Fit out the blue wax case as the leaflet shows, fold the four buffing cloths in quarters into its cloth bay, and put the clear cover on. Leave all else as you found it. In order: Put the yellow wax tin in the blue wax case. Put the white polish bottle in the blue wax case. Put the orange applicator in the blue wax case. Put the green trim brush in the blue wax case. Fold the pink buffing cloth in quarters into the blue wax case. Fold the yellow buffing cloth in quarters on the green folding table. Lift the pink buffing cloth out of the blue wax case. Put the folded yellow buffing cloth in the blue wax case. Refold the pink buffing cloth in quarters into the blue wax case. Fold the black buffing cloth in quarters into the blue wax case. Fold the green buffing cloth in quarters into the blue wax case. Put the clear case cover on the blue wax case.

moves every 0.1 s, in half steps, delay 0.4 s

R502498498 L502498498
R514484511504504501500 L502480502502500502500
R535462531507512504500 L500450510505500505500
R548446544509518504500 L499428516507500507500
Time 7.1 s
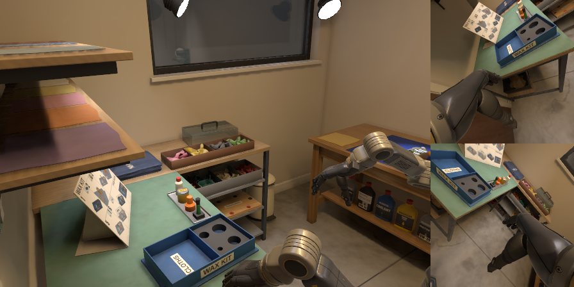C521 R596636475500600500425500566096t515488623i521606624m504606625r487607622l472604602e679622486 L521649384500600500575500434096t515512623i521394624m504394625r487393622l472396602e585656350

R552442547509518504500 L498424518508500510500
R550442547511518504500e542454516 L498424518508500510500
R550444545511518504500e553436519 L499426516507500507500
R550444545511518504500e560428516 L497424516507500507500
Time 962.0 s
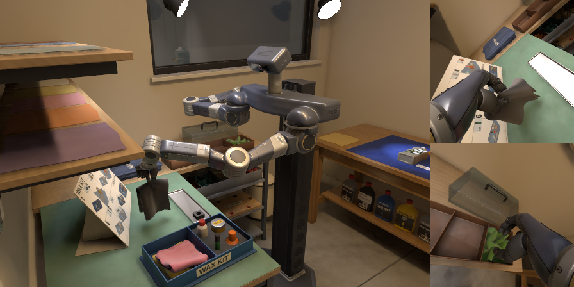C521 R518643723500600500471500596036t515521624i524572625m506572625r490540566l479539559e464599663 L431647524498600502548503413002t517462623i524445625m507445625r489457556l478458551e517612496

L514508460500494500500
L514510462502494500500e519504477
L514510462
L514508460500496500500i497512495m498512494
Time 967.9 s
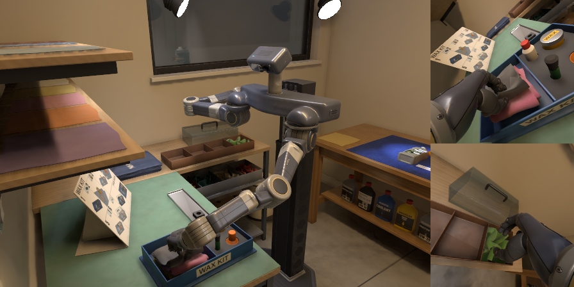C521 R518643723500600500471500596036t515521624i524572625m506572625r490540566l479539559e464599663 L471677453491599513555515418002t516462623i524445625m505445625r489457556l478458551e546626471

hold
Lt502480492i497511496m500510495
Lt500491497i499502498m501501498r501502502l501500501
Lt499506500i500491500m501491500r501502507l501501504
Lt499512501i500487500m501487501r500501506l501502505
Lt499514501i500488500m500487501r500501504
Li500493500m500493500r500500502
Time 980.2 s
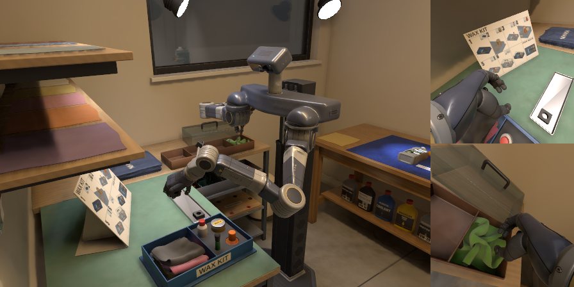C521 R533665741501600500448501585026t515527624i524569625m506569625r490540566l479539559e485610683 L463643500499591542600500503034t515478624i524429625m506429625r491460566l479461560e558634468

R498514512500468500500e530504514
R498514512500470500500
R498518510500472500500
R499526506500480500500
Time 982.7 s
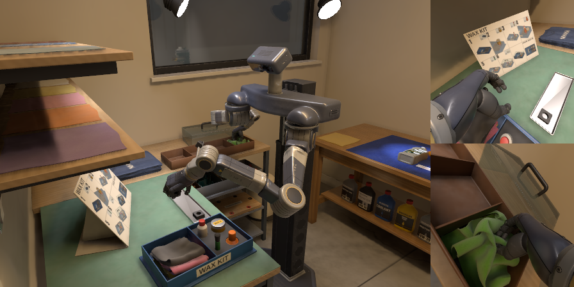C521 R531686747501600500416500554015t515530624i524561625m506560626r490540566l479539559e500624687 L463643500499591542600500503034t515478624i524429625m506429625r491460566l479461560e558634468

Rt500506500i500493500m500492499
Rt500506500i500493499m500493499
Rt500506500m500494499
Rt500504499i499497499m499497498
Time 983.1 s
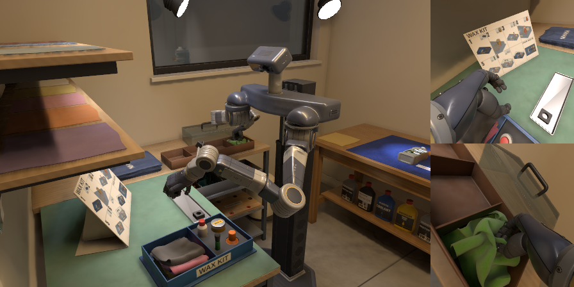C521 R531686747501600500416500554005t515534625i524554626m506554626r490540566l479539559e500624687 L463643500499591542600500503034t515478624i524429625m506429625r491460566l479461560e558634468

Rt501514496i497493498m499492496r500500499
Rt502522491i496488495m498487493r500500497l500500498
Rt503528489i495486494m498484492l500500497
Rr500500497
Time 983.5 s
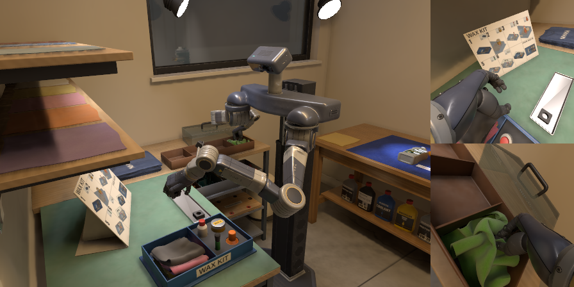C521 R531686747501600500416500554001t515535626i525550626m507551627r490540566l479539559e500624687 L463643500499591542600500503034t515478624i524429625m506429625r491460566l479461560e558634468

Rr500500497l501500497
Ri499486494r500500497
Rr500500497l501501498
Rr500500497l500500498
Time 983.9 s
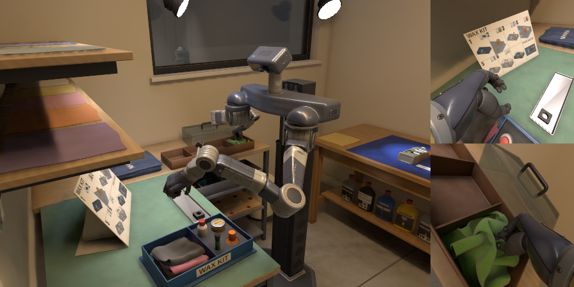C521 R531686747501600500416500554000t514535625i522549625m507549627r490540564l479539557e500624687 L463643500499591542600500503034t515478624i524429625m506429625r491460566l479461560e558634468

R502498500l500500498
R502490500r500501497l500501498e500492500 L504490501e500492500
R502476500e500478500 L504476501e500478500
R502462498l500501499e498464500 L502462498e500462500
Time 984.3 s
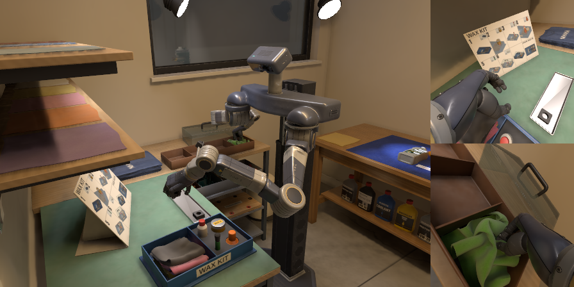C521 R531686747501600500416500554000t513535625i519549625m506549627r490540560l479540554e500624687 L463643500499591542600500503034t515478624i524429625m506429625r491460566l479461560e558634468

R502452498r499501499l500501499e498456500 L502450498e498454500
R502446500e498454500 L504446501e496450499
R502450500r499501499l500501499e500454500 L504450501e498454500
R504454499r500502499e500454500 L502454498e500456500
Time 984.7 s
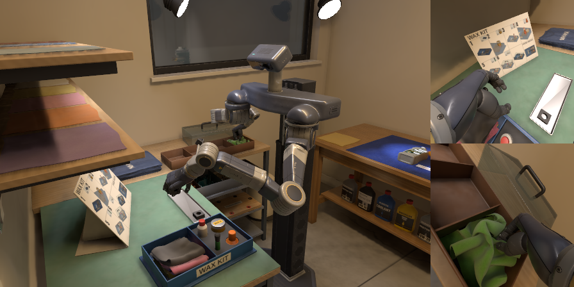C521 R531681747501600500416500554000t513535625i519549625m506549627r491541557l479541552e500619687 L463639500499591542600500503034t515478624i524429625m506429625r491460566l479461560e558630468

R504458499e500456500 L502456498e500456500
R502460500e500458500 L502458498e500458500
R502468500e502462500 L504466501e502464500
R502480498e502474498 L504482501e504476501
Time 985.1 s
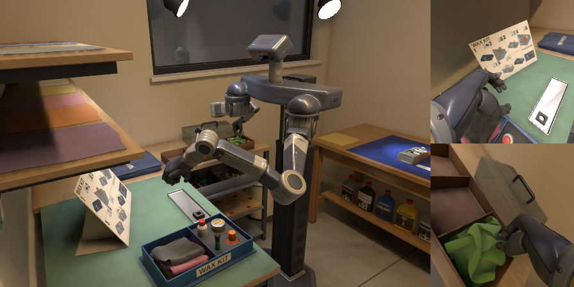C521 R531670747501600500416500553000t513535625i519549625m506549627r490542556l478542551e499609687 L463628500499591542600500503034t515478624i524429625m506429625r491460566l479461560e558620468

hold
hold
L502498498
hold
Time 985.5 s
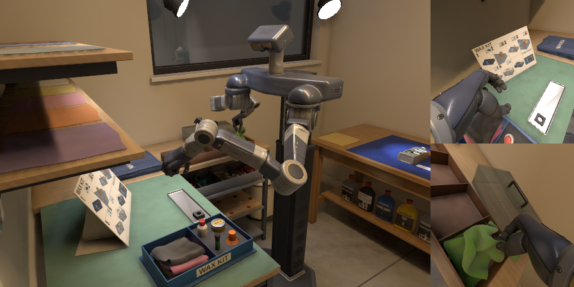C521 R531663747501600500416500554000t513535625i519549625m506549627r490543556l478542551e500601687 L463621501499591542600500503034t515478624i524429625m506429625r491460566l479461560e558612468

hold
hold
hold
R502482498503502505500
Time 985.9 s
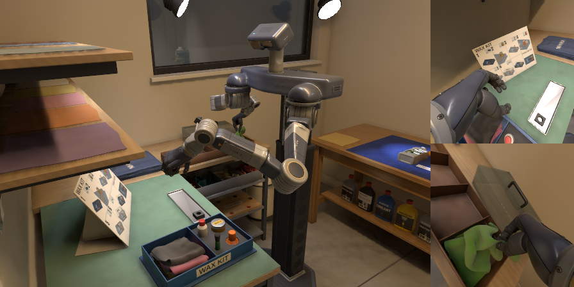C521 R531663746501600500416500554000t513535625i519549625m506549627r490543556l478542551e500601687 L463621500499591542600500503034t515478624i524429625m506429625r491460566l479461560e558612468

R501462494506504509500
R498440489509508514500
R496424487513510517500
R497420485513510517500e483458503
R496422487513510519500e487454504
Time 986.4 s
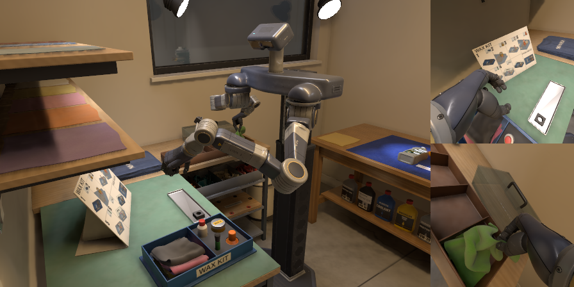C521 R531660746497600502416497555000t513535625i519549625m506549627r490543556l478542551e499600687 L463621501499591542600500503034t515478624i524429625m506429625r491460566l479461560e558612468

R494422487513510519500e487456502
R492420488513510519500e486456499
R488420487511510516500e482452497
R486422487510508512500
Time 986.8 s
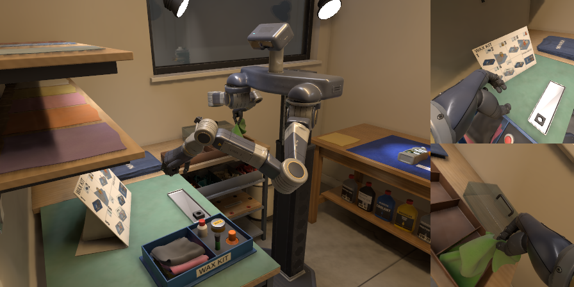C521 R529645744487598512421483559000t513535625i519549625m506549627r490543556l478542551e495591688 L463621500499591542600500503034t515478624i524429625m506429625r491460566l479461560e558612468

R484424489508508510500
R484424491508510510500
R480424490510510510500e475452483
R476426485510508512500
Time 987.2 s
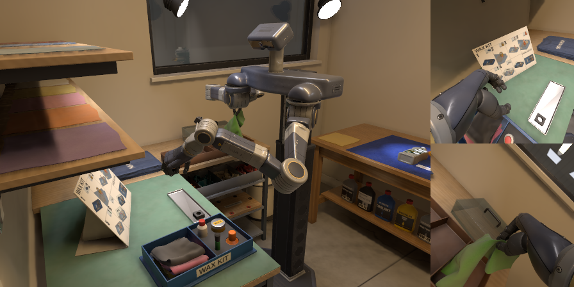C521 R526628742476595522429468563000t513535625i519549625m506549627r490543556l478542551e491581687 L463621500499591542600500503034t515478624i524429625m506429625r491460566l479461560e558612468

R469432480508506512500
R460442474507504507500e458464465
R448458465505500505500e454450454
R441472458503494505500e455456450
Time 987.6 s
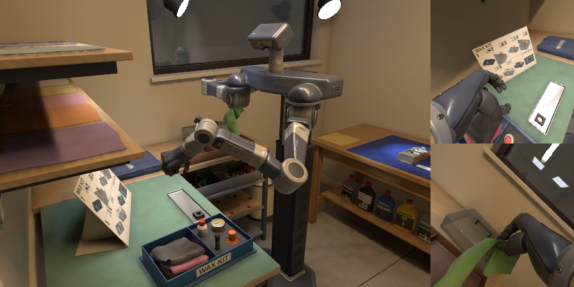C521 R520609739471590532438457565000t512535625i519549625m506549627r490543556l478542551e485572683 L463621500499591542600500503034t515478624i524429625m506429625r491460566l479461560e558612468

R439482455501490504500e454488454
R441486456502490502500e454504454
R439490455502492502500e451508448
R438492455502492502500e452510442
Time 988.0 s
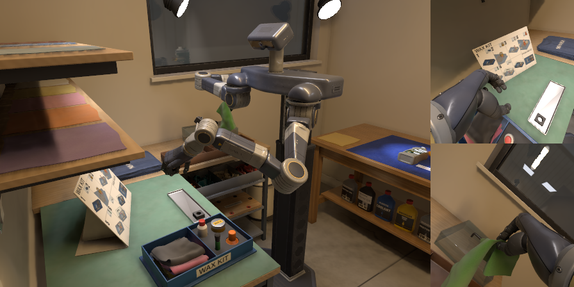C521 R510600733467587536440451564000t512535625i519549625m506549627r490543556l478542551e475563674 L463621500499591542600500503034t515478624i524429625m506429625r491460566l479461560e558612468

R436492453502490502500e455516440
R438490453502490502500e459518439
R439490455502492502500e461510431
R439490455499492504500e461516427
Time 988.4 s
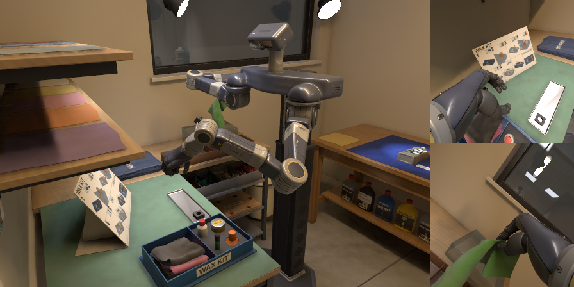C521 R496597723464586535437450559000t512535625i519549625m506549627r490543556l478542551e465565662 L463621500499591542600500503034t515478624i524429625m506429625r491460566l479461560e558612468

R440490453501490504500e468508424
R438490453502490502500e472494413
R438488455502492502500e477492408
R438490453502492502500e484500407
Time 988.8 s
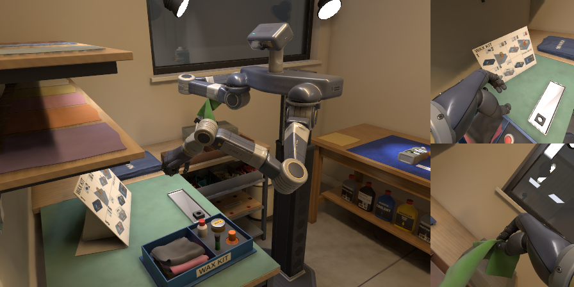C521 R482595713460585534434448554000t513535625i519549625m506549627r490543556l478542551e456568648 L463621500499591542600500503034t515478624i524429625m506429625r491460566l479461560e558612468

R438492455502492502500e490508408
R439490455502492502500e495510409
R442488454502490502500e498508408
R443488450502490502500
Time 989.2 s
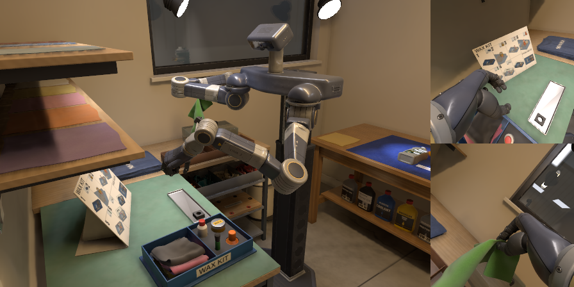C521 R467593703457584532432446549000t513535625i519549625m506549627r490543556l478542551e451567629 L463621500499591542600500503034t515478624i524429625m506429625r491460566l479461560e558612468

R448488443502490502500
R455486438500488500500
R462484433500486498500e521508416
R469484431498486498500e526502420
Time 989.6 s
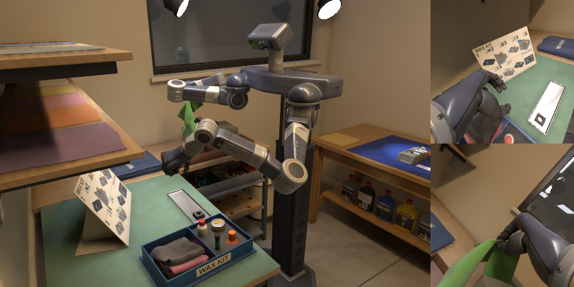C521 R453591693453583529429445544000t513535625i519549625m506549627r490543556l478542551e451569610 L463621500499591542600500503034t515478624i524429625m506429625r491460566l479461560e558612468

R473484429498486498500e529508424
R477484430499486496500e532510431
R477484428499484496500e534512433
R476482428498484498500e537512434
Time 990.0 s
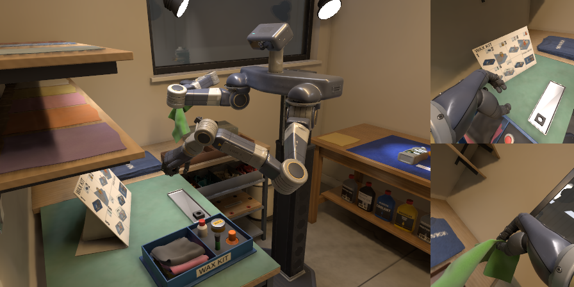C521 R443589679452584526425445537000t513535625i519549625m506549627r490543556l478542551e455571592 L463621500499591542600500503034t515478624i524429625m506429625r491460566l479461560e558612468

R476482426498484498500e543510439
R476482426499484496500
R476484428499484496500
R477484430499486496500
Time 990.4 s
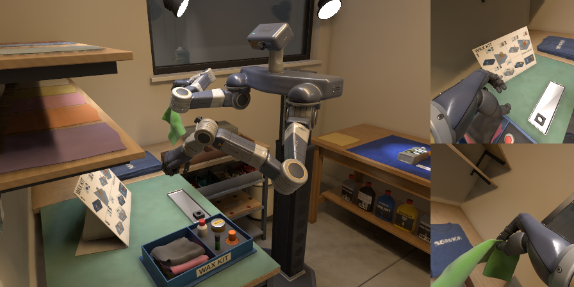C521 R437585661451585519419448528000t513535625i519549625m506548627r490543556l478542551e463574578 L463621500499591542600500503034t515478624i524429625m506429625r491460566l479461560e558612468

R477484430499486496500
R476482428498484498500e545512456
R476482428498484498500e544508464
R477482430497486495500e539508469
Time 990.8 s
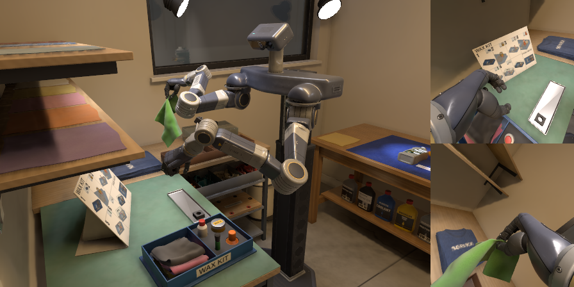C521 R432582646452587513416450520000t513535625i519549625m506548627r490543556l478542551e472577567 L463621500499591542600500503034t515478624i524429625m506429625r491460566l479461560e558612468

R475484430497486495500e538510473 Le500496500
R474484428498484498500e536510474
R476484428498484498500e533508478
R477482430499486496500
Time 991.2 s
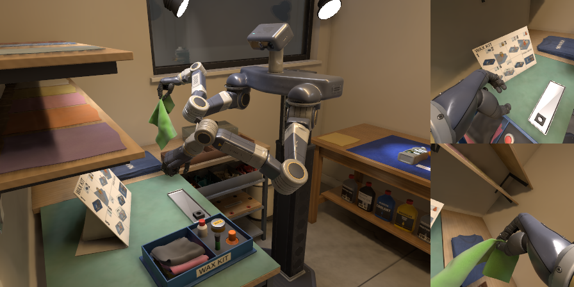C521 R426578630453588508412453511000t514535625i519549625m506548626r490543556l478542551e481579559 L463621500499591542600500503034t515478624i524429625m506429625r491460566l479461560e558612468

R480486445498488498500
R487490463498492500500
R495496483500496500500
R501498496500498500500
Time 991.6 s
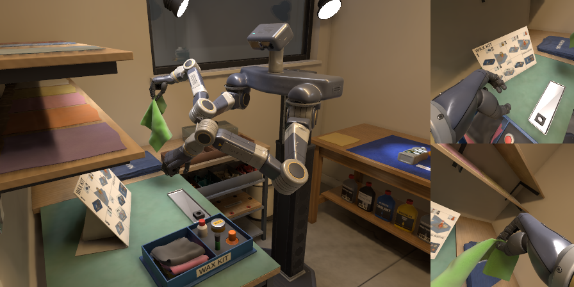C521 R420575614456590501410456502000t514535625i519549625m506548626r490543556l478542551e488580554 L463621500499591542600500503034t515478624i524429625m506429625r491460566l479461560e558612468

hold
hold
hold
hold
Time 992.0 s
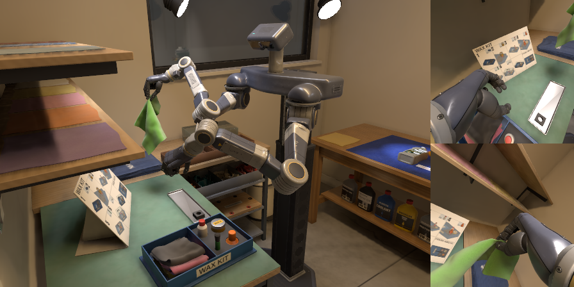C521 R418573606457590499410457497000t514535625i519549625m506548626r490543556l478542551e489580553 L464621500499591542600500503034t515478624i524429625m506429625r491460566l479461560e558612468

R501498504
R501498506
hold
hold
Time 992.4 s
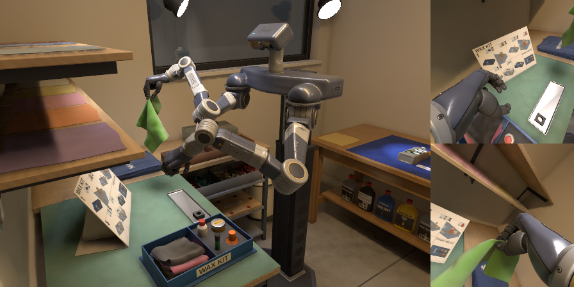C521 R418573606457590499410457497000t514535625i519549625m506548626r490543556l478542551e489580553 L464621500499591542600500503034t515478624i524429625m506429625r491460566l479461560e559612468

hold
hold
hold
hold
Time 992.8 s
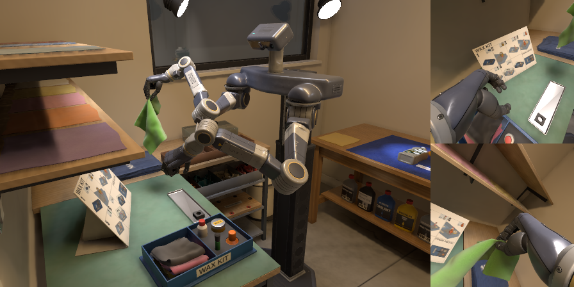C521 R417573607457590499410457497000t514535625i519549625m506548626r490543556l478542551e489580554 L463621500499591542600500503034t515478624i524429625m506429625r491460566l479461560e559612468

hold
hold
hold
hold
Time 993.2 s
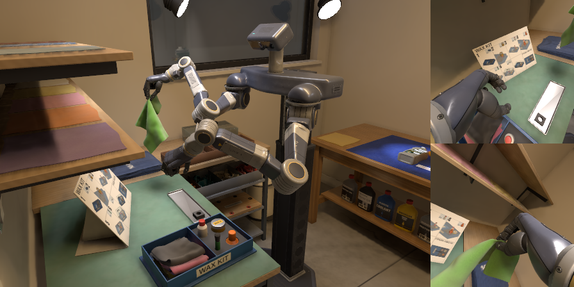C521 R417573607457590499410457497000t514535625i519549625m506548626r490543556l478542551e489580554 L464621500499591542600500503034t515478624i524429625m506429625r491460566l479461560e558612468

hold
hold
hold
hold
